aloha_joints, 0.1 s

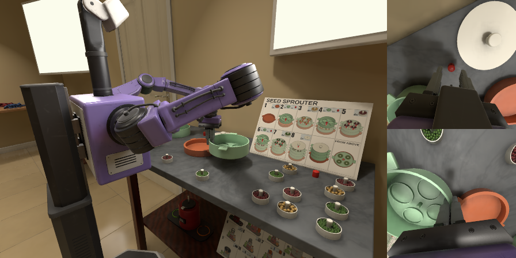R joints 118 37 67 111 -44 -93 65, 450 -109 94, 1 -1 -100, -50 87 -1, 7. L joints 115 14 35 53 -18 -75 15, 681 198 67, 13 -6 -99, -42 -91 0, 42. Torso joints 644. Base. Camera -106 -715 396, 58 76 -28, 79 -61 -4
[2.000, 0.239, 0.613, 0.933, -0.306, -1.304, 0.255, 0.45, 2.065, 0.645, 1.161, 1.933, -0.763, -1.618, 1.133, 0.07, 0.644, 0.000, 0.000, 0.000]

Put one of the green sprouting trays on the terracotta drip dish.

[2.000, 0.239, 0.613, 0.934, -0.306, -1.303, 0.254, 0.45, 2.050, 0.545, 1.213, 1.921, -0.750, -1.623, 1.028, 0.00, 0.644, 0.000, 0.000, 0.000]
